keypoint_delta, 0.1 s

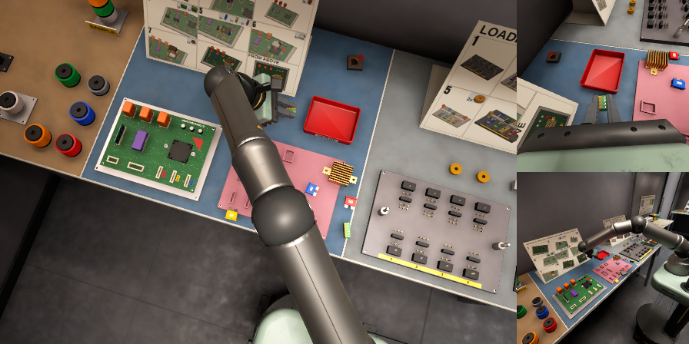R 83 986 408, 71 71 2, 2 1 -100, 13. Base. Camera 1048, 0 97 25, 100 0 0

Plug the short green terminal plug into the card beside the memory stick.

R482474477469519520476521546 B500500500
